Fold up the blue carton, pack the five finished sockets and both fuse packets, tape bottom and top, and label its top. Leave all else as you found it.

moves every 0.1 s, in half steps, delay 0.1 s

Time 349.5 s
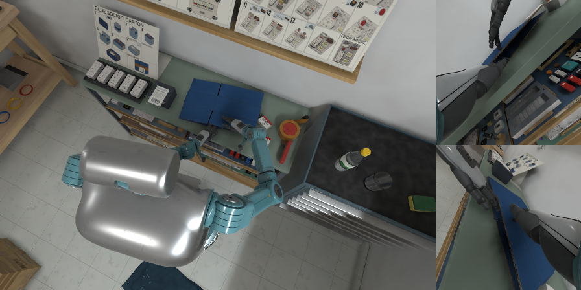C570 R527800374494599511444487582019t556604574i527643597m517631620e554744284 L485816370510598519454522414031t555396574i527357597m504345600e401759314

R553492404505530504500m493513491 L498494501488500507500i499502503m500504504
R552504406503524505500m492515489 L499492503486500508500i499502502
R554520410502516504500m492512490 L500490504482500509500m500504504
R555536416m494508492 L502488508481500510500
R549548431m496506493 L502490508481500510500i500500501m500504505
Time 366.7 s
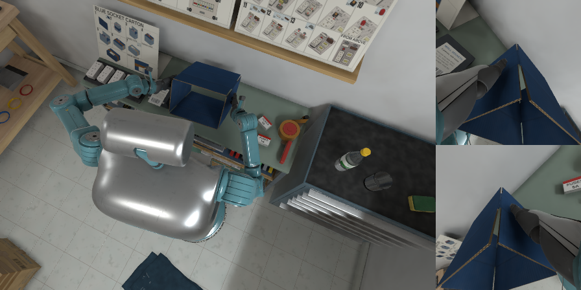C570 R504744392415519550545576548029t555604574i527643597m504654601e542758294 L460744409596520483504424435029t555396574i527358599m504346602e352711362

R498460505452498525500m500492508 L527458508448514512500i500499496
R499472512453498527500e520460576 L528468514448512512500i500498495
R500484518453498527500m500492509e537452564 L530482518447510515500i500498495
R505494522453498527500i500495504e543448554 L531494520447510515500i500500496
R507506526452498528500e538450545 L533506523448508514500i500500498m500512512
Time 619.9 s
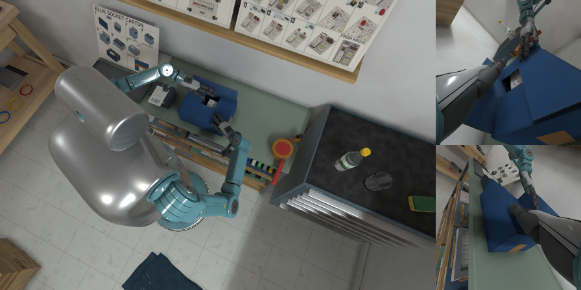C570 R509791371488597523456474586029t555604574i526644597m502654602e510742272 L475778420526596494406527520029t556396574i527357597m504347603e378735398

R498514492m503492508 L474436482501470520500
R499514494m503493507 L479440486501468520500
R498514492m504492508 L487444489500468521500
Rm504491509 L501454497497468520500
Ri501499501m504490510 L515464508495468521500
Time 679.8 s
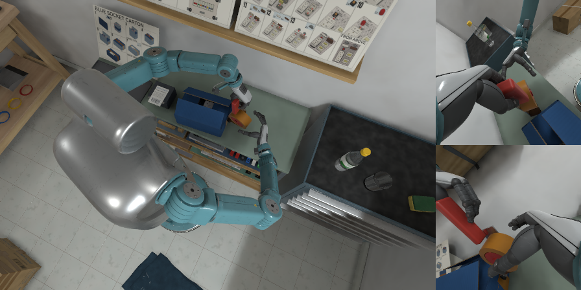C570 R538759372427521565564484576096t515488623i521606624m504606625e544716264 L524735382481598511411478539011t518469624i523438626m505448621e444691403

R469510528
R478506518
R486502512
hold
R496502502
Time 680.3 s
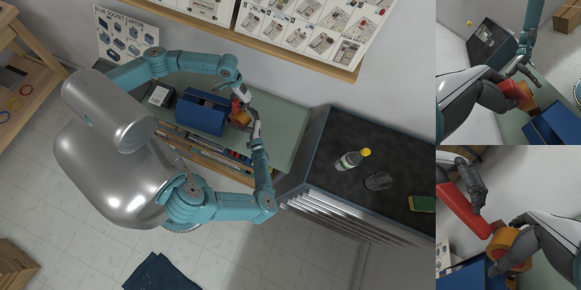C570 R531761378428521566564484575096t515488623i521606624m504606625e541720268 L524735382481598511411478539011t518469624i523438626m505448621e444691403

hold
hold
hold
Rt500502501i500499501m500499500
Rt500511501i500490501m500494500
Rt500510501
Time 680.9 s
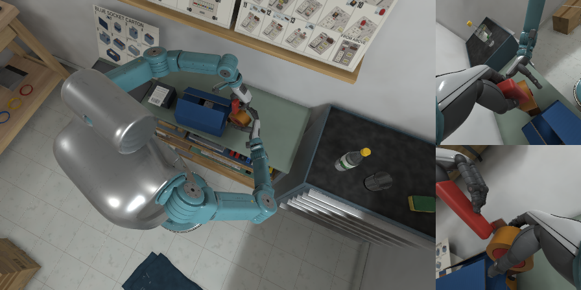C570 R530761378428521566564484575096t515488623i521605624m504605625e541720269 L524735382481598511411478539011t518469624i523438626m505448621e444691403

Rm500494500
Rt500506500i500494500m500494500
Rt500507500i500493500m500494500
Rt500507500i500493500m500494500
Rt500506500i500494500m500495500
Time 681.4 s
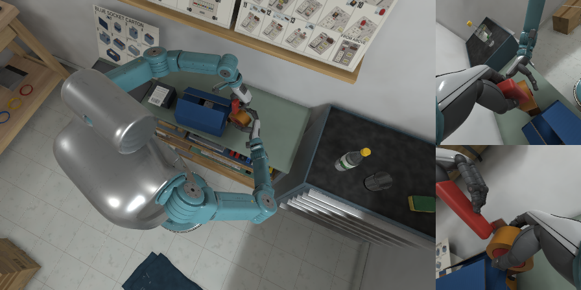C570 R530761378428521566564484575075t515503624i521590625m504595625e541720269 L524735382481598511411478539011t518469624i523438626m505448621e444691403

Rt500506500i500494500m500495500
Rt500506500i500494500m500495500
R500498500t500505500i500494500m500495500
Rt500505500i500494500m500495500
Rt500504500i500500501m500495500
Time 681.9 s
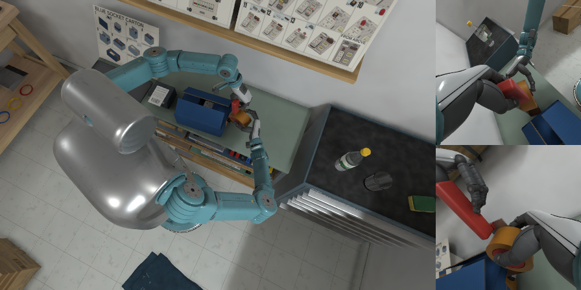C570 R530761378428521566564484575059t515511624i521582625m504587625e541720269 L524735382481598511411478539011t518469624i523438626m505448621e444691403

Rt500504500i500501500m500495500
Rt500504500i500501500m500495500
Rt500504500m500495500
Rt500499500m499500500
Rt501510499i500492500m500497500
Rt502522496i500485498m500493498
Rt502530493i499480497m500489498
Rt502528493
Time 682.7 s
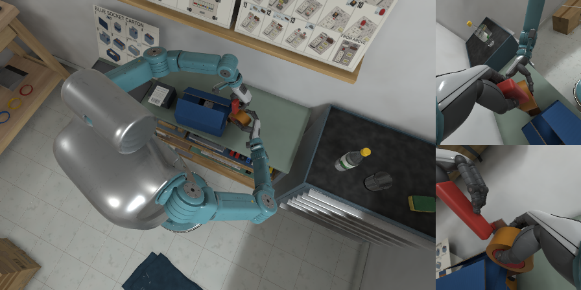C570 R530761378428521566564484575048t515517624i521580625m504581625e541720268 L524735382481598511411478539011t517469624i523438626m505448621e444691403

Rt502529493i499480497m500488498
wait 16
L498500501t503484495i497520492
Lt501495499i499506498
Lt500501500i500499500m500499500
Lt500501500m500498500
L499498498t501502500i500499500m500497501
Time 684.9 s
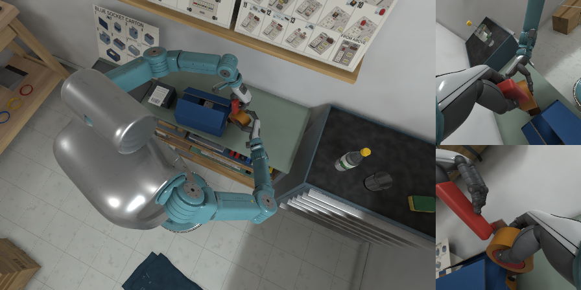C570 R530761378428521566564484575048t515517624i520580625m504580625e541720269 L524736382480597511411478539014t517470624i523435626m505447621e444691403

Lt501502500i500499500m500497501
Lt500506500i500495499m500492501
Lt499511500i499490499m500485502
Lt498511500i499489499m500484502
L500500500i498493500m500487502
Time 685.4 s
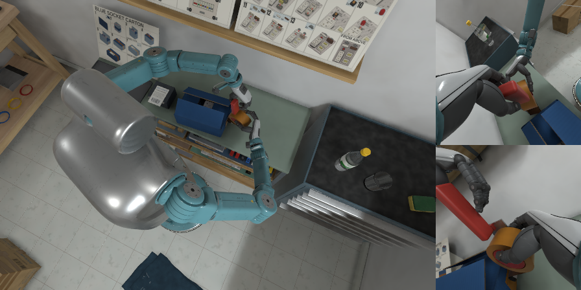C570 R530761378428521566564484575048t514517624i520579625m504580625e541720269 L524735382480597511411477539033t517479624i523428626m505435623e444691403

R500498500 Lt499502500m500492501
hold
hold
hold
L499500498499500498500
L498500496502506495500
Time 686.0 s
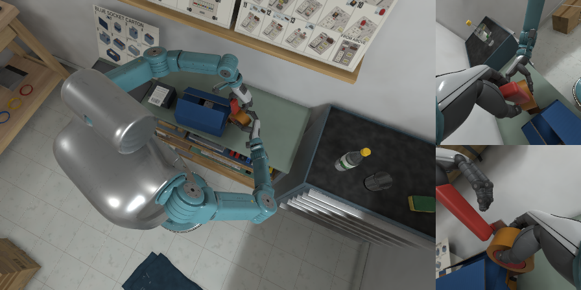C570 R530761378428521566564484575048t514517624i520579625m504580625e541720269 L524735382480597511411477539044t516483624i521423626m505424625e444691403

L494500494503512489500
L491500491507518483500
L487502489508522477500
Rt504530492 L487502489508524477500
L487502489507524478500
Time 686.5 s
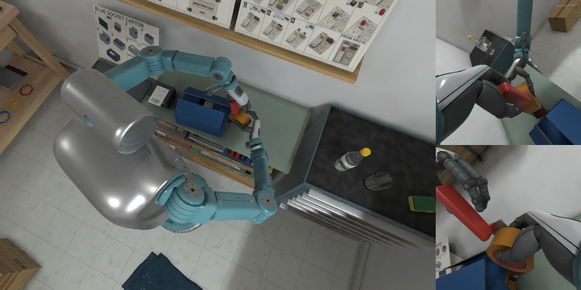C570 R530761378428521566564484575048t514517624i520579625m504580625e541720269 L523735380496598518415487551044t516483624i521423626m505424625e439694406

L491502491506520481500
L494502494506514486500
L495500496503508494500
hold
L500500500
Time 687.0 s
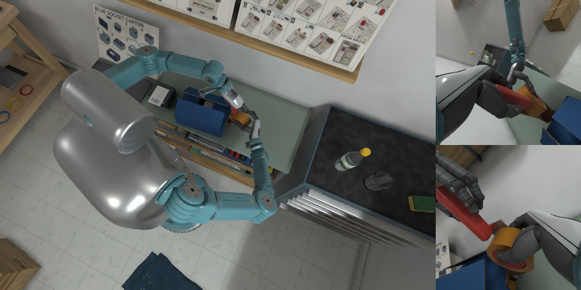C570 R530761378428521566564484575048t514517624i520580625m504580625e541720269 L522736379510597522421495561044t516483624i521423626m505424625e433697410

hold
Lt500498500i500501500
L498502501500502496500t500493500i500506500m499504501
L494506501500506491500
L492508502500506491500i500506500m500505500
L494506501t499496500i500506500m500506500
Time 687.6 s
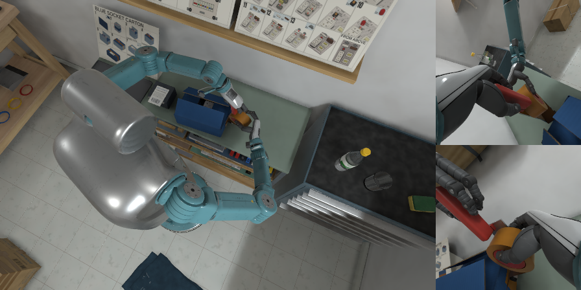C570 R530761378428521566564484575048t514517624i520580625m504580625e541720269 L521736379514597521422497563035t516478625i521428626m504427626e431698410

L497502499499502498500t499496500i500506500m500506500
L499500498t500496500i500506500m500505500e497494504
Lt500495500i500506500m500506500
Lt500495500i500506500m500506500
Lt500498500m500506500
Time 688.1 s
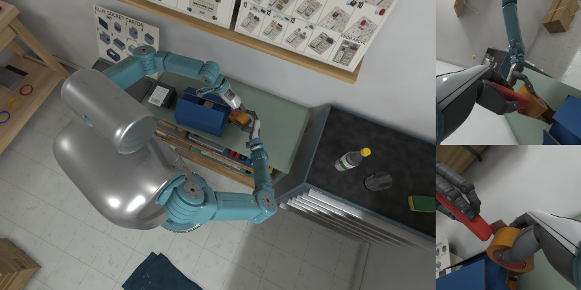C570 R530761378428521566564484575048t514517624i520580625m504580625e541720269 L521737379516597521423499564022t515472625i521436626m504435626e430699411

L500500500t500500499i500501499
Lt501486496i500509497m500504498
Lt502474491i499515494m500506496
Lt503467487i499520492m501509495
Lt503469488
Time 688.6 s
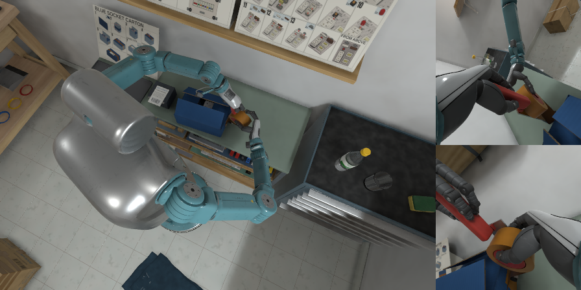C570 R530761378428521566564484575048t514517624i520580626m504580625e541720269 L521737379516597520423499564017t515471624i521439625m504439625e430699411

Lt503470488
Rt505530492 Li498520492
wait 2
Rt503522496i500486498m500493499
Rt501506500i500496500m500498500
Rt500499500i500501500m500501500
Rt500499500i500502500
Rt500499500i500502500m500502500
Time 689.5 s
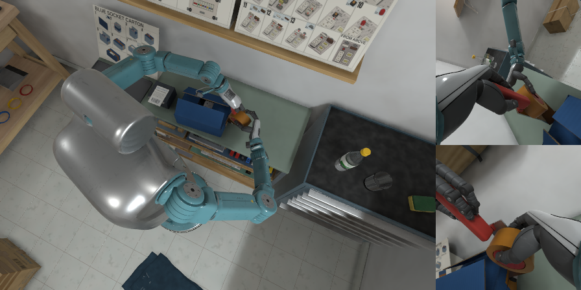C570 R530761378428521566564484575051t514514625i520581626m504581625e541720269 L521737379516597520423499564016t515470624i520439625m505439625e430699411

Rt501499500i500502500m500503500
Rt501493500i500506500m500506500
Rt502487499i500511500m500511500
Rt501485499i501511500m500511500
Rt501492500i501506500m501506500
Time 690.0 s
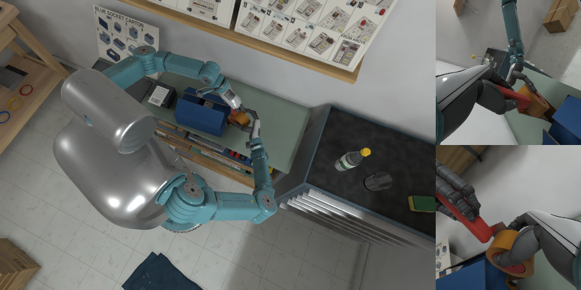C570 R530761378428521566564484575070t515505624i520590626m504590625e541720269 L521738379516597520423499564016t515470624i520439626m505438625e430699411

Rt500498500m501501500
hold
R501500497
R510496490
R523492479
R537488462
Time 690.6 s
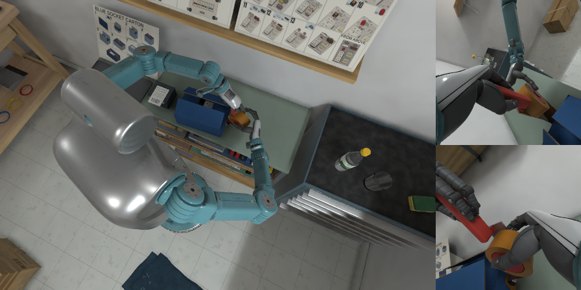C570 R531761377428521566564484575078t515500624i521594626m504594625e541720268 L521737379516597520423499564016t515470624i520439626m505438625e430699411

R546486446502500499500
R548484429501498497500
R537488421500496491500
R509496423501490477500
R481504431501486468500
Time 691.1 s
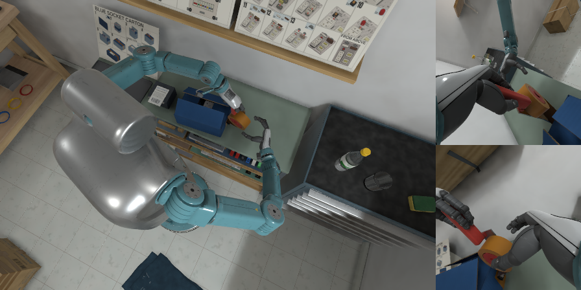C570 R542757363428523565563482576078t515500624i521594626m504594625e545712257 L521737379516597520423499564016t515470624i520439626m505438625e430699411

R472508447501486468500
R477506465500488475500
R488504482500492487500
R496502493500498496500
hold
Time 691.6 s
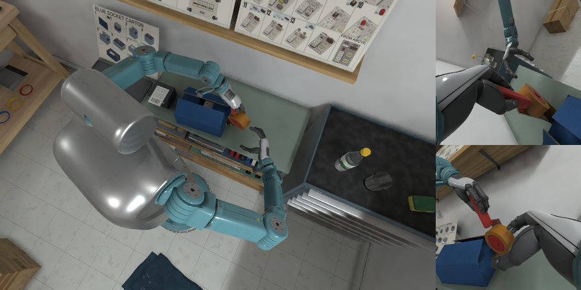C570 R537759350429540558549469581078t515500624i521594626m504594625e546708248 L521737379516597520423499564016t515470624i520439626m505438625e430699411

hold
Rt501501500
Rt520512502i501508498m500505500
Rt547537493i502524492m500519499
Rt555563476i504537483m500540492
Rt533578458i504537476m500546483 Lt504471489
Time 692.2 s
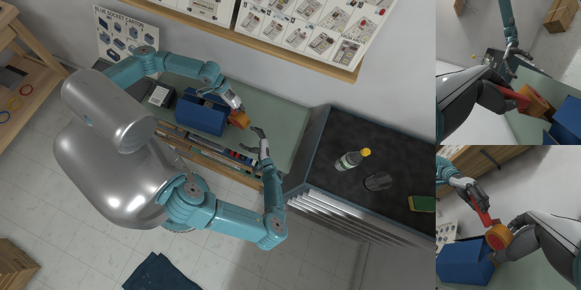C570 R537759350429540558549469581075t537512626i522603623m504600626e545708248 L521737379516597520423499564016t515470624i520439626m505438625e430699411

Rt494572455i503526479m500534482
Rt480544471
Rt485518489m500509492
Rt492505498m500506494
R496500497501498497500
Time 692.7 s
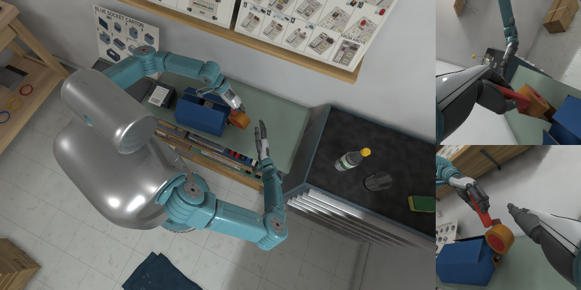C570 R537759350429540558549469581029t559602575i526643598m504649606e545708248 L521737379516597520423499564016t515469624i520439626m505438625e430699411

R486496487501496493500t497502499
R472492474500496487500
R450488457499492478500
R428484446501486468500t501500500
R409482458502484461500
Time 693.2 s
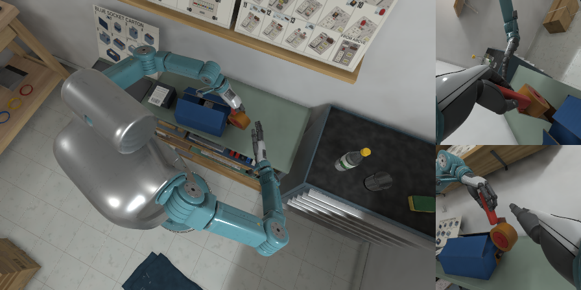C570 R531758345431547556543464583029t556604574i526643597m504653602e545705242 L521737379516597520423499564016t515469624i520439626m505438625e430699411

R397482480500482457500
R389482509499480455500t499500500
R391486533501480454500
R403492561501482456500t498501500
R418496580501482459500
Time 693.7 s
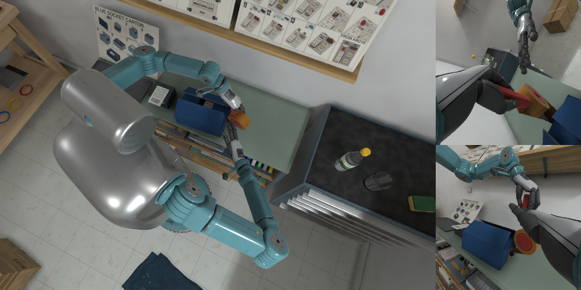C570 R506755342446571546513453587030t558603574i526643597m504653602e543703237 L521737379516597520423499564016t515469624i520439626m505438625e430699411

R430500594502482461500t498501500
R438506604502484461500
R444510607501486463500t501499500
R449514609500486466500t501500500
R459522610500488470500
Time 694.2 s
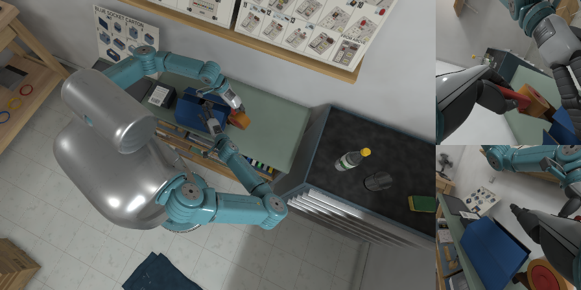C570 R488757367468586540483453587029t555604574i526643597m504653602e547710268 L521737379516597520423499564016t515469624i520439626m505438625e430699411

R467530608500490475500
R475540602500494479500
R483550591501496486500
R490560566501498493500
R495566537
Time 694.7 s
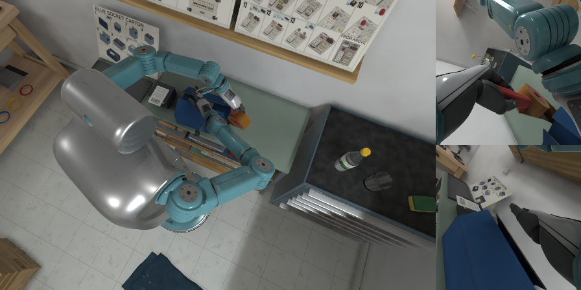C570 R481766394484591538466459585029t556604574i526643597m504653602e539711299 L521737379516597520423499564016t515469624i520439626m505438625e430699411

R496564509
R495560491
R495558482
R493558479
R492558477 L504496503500496500500
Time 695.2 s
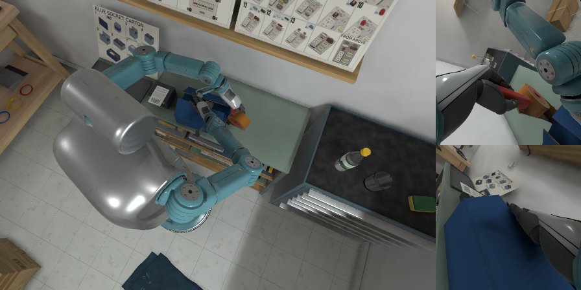C570 R480782397484591538466459585029t556604574i526643597m504653602e531721301 L521737379516597520423499564016t515469624i520439626m505438625e430699411

R492558477t499500501i501499501 L508496507497490504500
R494556480499500498500 L514496513494484506500
R494550485i502498503 L518496517492478506500
R496540488t501499500i502495506 L524496519493472508500
R498528492t502499500i502496505 L525496521491470509500
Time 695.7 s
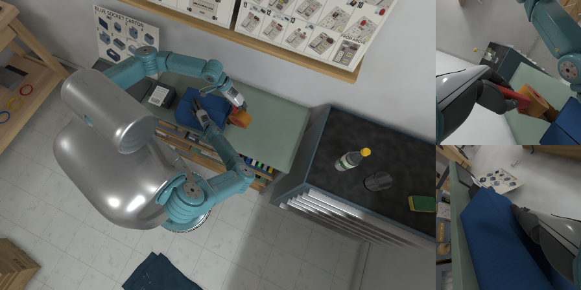C570 R478794393484591539466458584031t555605574i526647593m504655599e524730296 L523737381510598518417499556016t515469624i520439626m505438625e432698410

Rt503498501i502495506 L525496521491472509500
Rt503498502m501497504 L522496520492476506500
Ri502495506m502496505 L516494514496482505500
Rt503498502i502495506m502495506 L509496509497488504500m500511495
Rt504497502 L504496503
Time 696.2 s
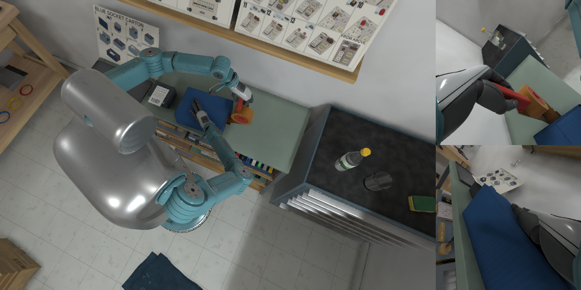C570 R478796393483590539467457584030t554605573i526645595m504656599e523731296 L529737386499599512407495536016t515469624i520439626m505438625e438696406

Ri502494506m502495506
Rt504497502m502494507
Rt504497502i502494506
Rt503498502i502495506
Ri501494507m501494507
Rt503498502
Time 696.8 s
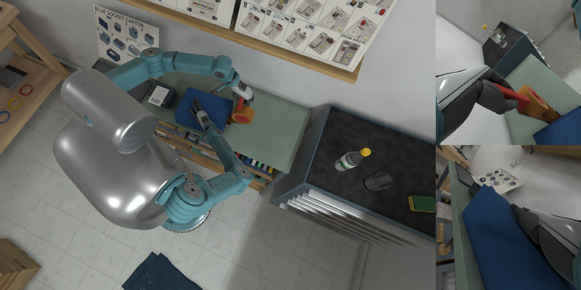C570 R478795393483590540467457584030t555604574i527644596m504655601e523731296 L529737386498599512406494534016t515469624i520439626m504438625e439696406

Rt504497502 L500494500
hold
Rm502494507
Rt504498501
Rm502493506
Rm502493507
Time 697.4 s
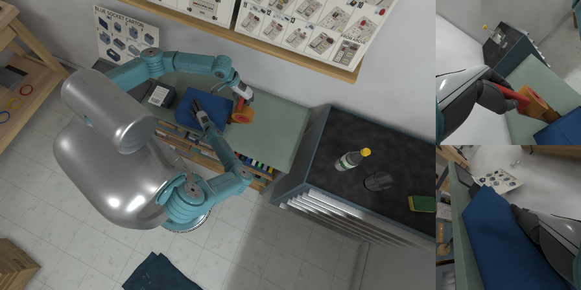C570 R478795393483590540467456584030t555604575i527644597m504654601e522732295 L529736386498599512406494534016t515469624i520439626m504438625e439696406

Rm502493506 Le500510496
Le500530487
Le504544478
Rm502493507 Le506546472
Rm502493508 Le508544468
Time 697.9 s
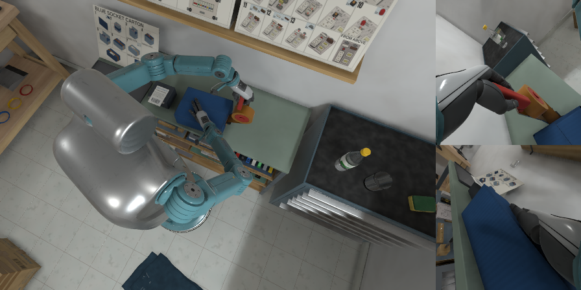C570 R478795393483590540467456584030t556604574i527644597m504654601e522732295 L529736386498599512406495534016t515469624i520439626m504438625e439701403

Le509542466
Le507532471
hold
Ri502494506
hold
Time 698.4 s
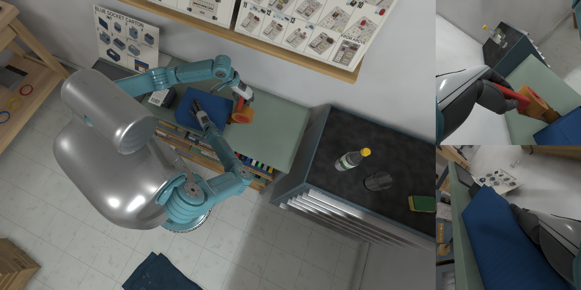C570 R478795393483590540467456584030t556604575i527644597m504654601e522732295 L529737386498599511406494534016t515469624i520439626m504438625e441710397

Rt502498501
R500518491 Lt502472489m500510495
L498498501
Rt502499501 L493496504500500504500
Rt505498501 L485494506501498511500
Rt504498501m502493508 L477492508502498517500
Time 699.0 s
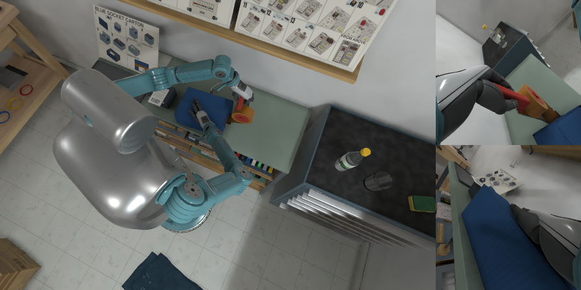C570 R478795393483590540467456584030t556604574i527643597m504654601e522732295 L529737387497599512406493534016t515469624i520439626m504438625e441709397

Rt502499501 L472490508504498520500
Ri501494506 L475492509504498520500
Rt500499501m501492508 L480496509502498517500
Rt502499501m501493508
Rt500499501m501492508
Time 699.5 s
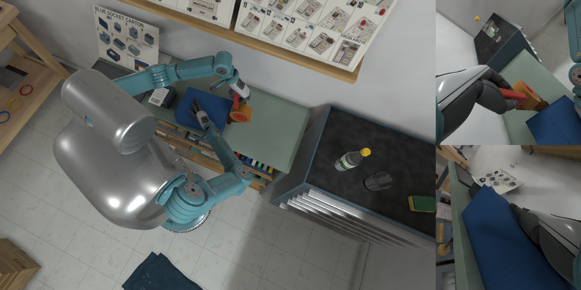C570 R478795393483590540467456584030t557604574i527643597m505654602e522732295 L523735388485598513407481533017t515469624i520437626m503437625e442706398

Li500524490
Rm501493507
Rm501492508
Rt500499502 L492496502
L488490504503500505500
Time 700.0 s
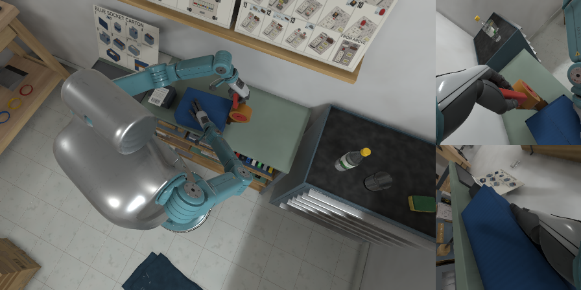C570 R478795393483590540467456584030t556604574i527643597m505654602e522732295 L523735389485598513407482532017t515469624i521437626m503437625e441706398

L480480506501500502500
L474470507500498500500
Rt499500501 L471464509499498498500
L471464509498498496500i499523491
Ri501495506 L464468513497500495500
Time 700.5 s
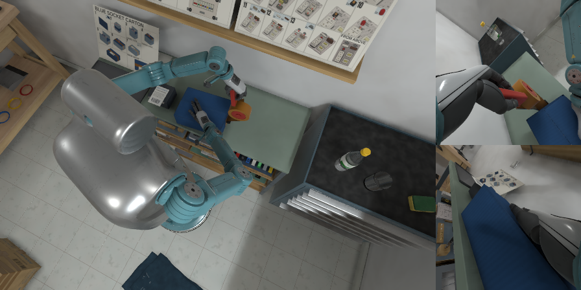C570 R478795393483590540467456583030t556604574i527643597m504653602e522732295 L519729389491599511406488533017t515468624i521436626m503437625e437707401

L454472516497500490500e452508530
L441478520493500483500e430520535
L427484525492498477500t501474490i500524491
Ri501495505 L418494528492500477500
L414502530493500479500
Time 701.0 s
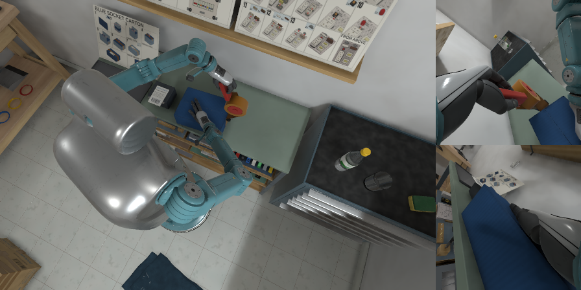C570 R477795393483590540467456583030t556604574i527644597m504654602e522732295 L508722393510599505406508533017t515468624i520436626m503437625e421714408

L420508529492500486500
Rt499500501 L432510525496500493500
L441512520498500501500
Rt499500501 L449512518500500504500
Rt500499501 L457512516500500504500
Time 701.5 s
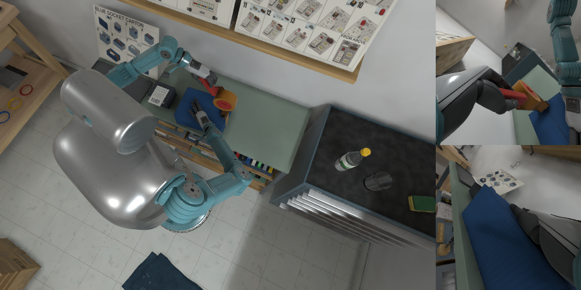C570 R477795393483590540467456583030t556604575i526644597m504654601e522732295 L490722399527596499409526532017t515469624i520437626m503437625e397721410

Rt499500501m502491509 L466512513
Rt500499501 L479512507
hold
Rt499500500
hold
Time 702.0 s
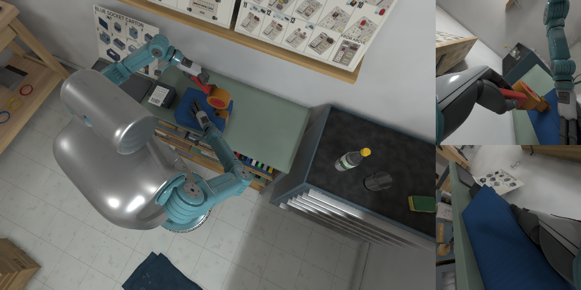C570 R477795393483590540467456583030t555604575i526644597m504654601e522732295 L483722401528596499409527532017t515469624i520437626m503437625e389721410

Rt499500500i502495506 Lt500473489m501511496
Rt499500500 L495510503
R503512494t499500500m503491510 L486512508
R502504492i502496504 L473512510
R501494493i501496505 L458514515
R501486493t501500500i501496504m502492508 L447514519
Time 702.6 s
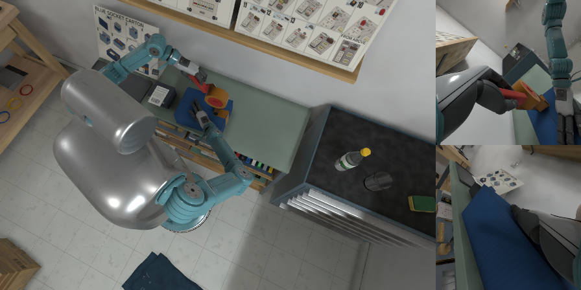C570 R478795392484590540466457584029t553604575i527643598m505653603e523732295 L479722403528596499409527532017t515469624i520437626m504437625e386721410

R502480492496496497500i500496504m502491508 L441514520
R506478486496494497500t502500500i500500499m501495504 L438516520499500507500
R514482463494494497500i499504496m500498501 L439516521
R523488440492492498500i499504495m498506495 L441516520
R529492423492488498500m498508493 L441516520501500506500
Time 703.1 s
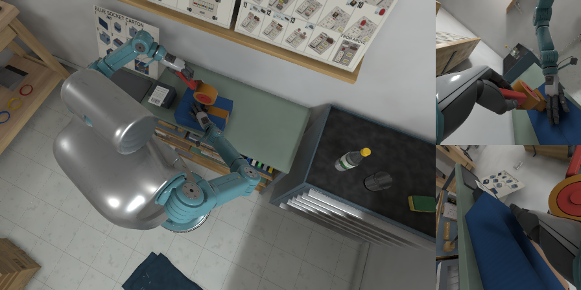C570 R479790386484592536462461584025t556604575i527642599m506645610e530727294 L465723408530595498410529531017t515469624i520437626m504437625e370718408

R530494416491486496500t501500500m498506493 L439516521e444486480
R531494418491488496500i500501499m499503496 L439516521499500507500e448486478
R532496433492488498500t499500500 L438516520499500507500
R540500474495490498500m500501499 L439518521500500504500
R546502518497492499500 L439520521499500503500
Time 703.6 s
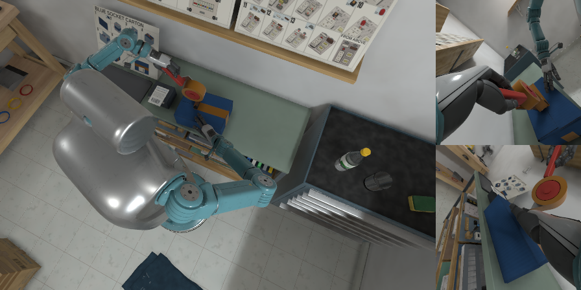C570 R488788367484595528452468582029t556604574i527643597m504653602e542716283 L450724413533594497410532531017t515469624i520437626m504437625e354715402

R552504554 L439520521499500503500
R550506568500496500500 L439520521499500503500
R545510562501496502500 L442518519499500503500
R533514548 L449518518497502504500
R519522526 L454516516497502504500
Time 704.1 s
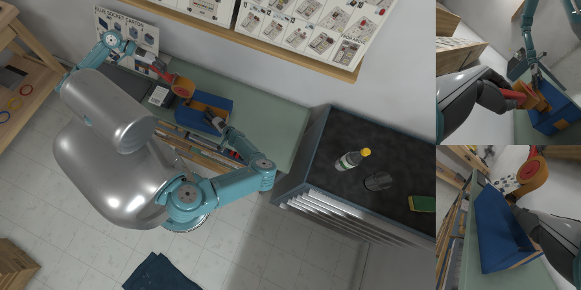C570 R500790380482594528449467580029t555604575i527643597m504653602e542708296 L435726418539592495413539530017t515469624i520436626m504437625e345718392

R507526510 L460516515500500504500
R500524500 L469514510500500504500
R499520498 L479512507
Rm500497503
Ri500497503m500496505 L496510505
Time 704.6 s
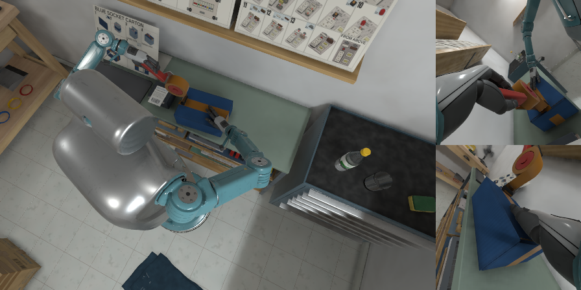C570 R501794382481594529449465579032t555604575i527646594m504657598e539711299 L428727420543590494415542530017t515469624i520437626m504437625e344720386

Ri500497504m500496505
hold
Ri500497504m500495506
R500510500i500495506m500494507 L495510503500500504500
L491512505499500498500
Ri499495506m500493508 L485514506494500489500
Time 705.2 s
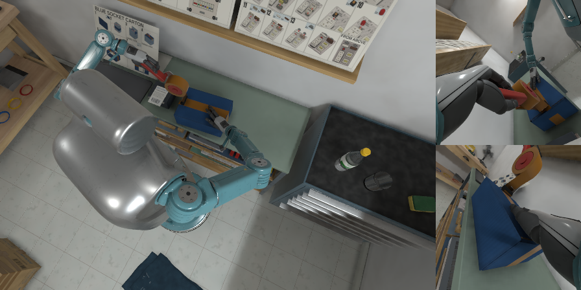C570 R501794382481593530449465579032t555604575i527646594m504656598e539711299 L428727420543590493415543530017t515469624i520437626m504437625e344721386

R499512498i499494506 L480514509491500480500
Ri499494507m500493508 L476514510489500472500
Ri499494507m500493508 L476512510488500470500
R501514497493500495500i499494507m500492509 L476508510487498468500
Rm500492509 L478508510489500467500
